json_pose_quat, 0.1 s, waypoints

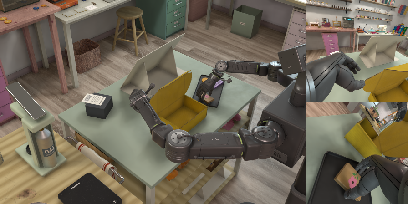R 597 -221 820, 14 -2 -99, 12 99 0, 52, tips 13 0 105, 18 64 106, 3 66 106, -10 62 102, -23 75 91. L 659 215 1031, -1 -71 -71, -100 0 1, 26, tips 12 -20 104, 18 -59 105, 3 -58 105, -11 -59 102, -23 -61 92. Base. Camera -224 1139 2027, 52 -58 -62, -74 -68 1
{"right": {"position": [0.597, -0.221, 0.820], "rotation": [0.071, 0.062, 0.996, -0.004], "gripper": 0.052, "thumb": [0.013, 0.000, 0.105], "index": [0.018, 0.064, 0.106], "middle": [0.003, 0.066, 0.106], "ring": [-0.010, 0.062, 0.102], "little": [-0.023, 0.075, 0.091]}, "left": {"position": [0.659, 0.215, 1.031], "rotation": [0.275, 0.653, -0.653, 0.266], "gripper": 0.026, "thumb": [0.012, -0.020, 0.104], "index": [0.018, -0.059, 0.105], "middle": [0.003, -0.058, 0.105], "ring": [-0.011, -0.059, 0.102], "little": [-0.023, -0.061, 0.092]}, "base": [0.000, 0.000, 0.000]}

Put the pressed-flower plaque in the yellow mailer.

{"right": {"position": [0.597, -0.222, 0.820], "rotation": [0.073, 0.059, 0.996, -0.002], "gripper": 0.049, "thumb": [0.013, 0.002, 0.105], "index": [0.018, 0.061, 0.105], "middle": [0.003, 0.064, 0.105], "ring": [-0.010, 0.063, 0.102], "little": [-0.023, 0.074, 0.091]}, "left": {"position": [0.658, 0.215, 1.031], "rotation": [0.275, 0.653, -0.653, 0.267], "gripper": 0.025, "thumb": [0.012, -0.020, 0.105], "little": [-0.023, -0.062, 0.092]}}
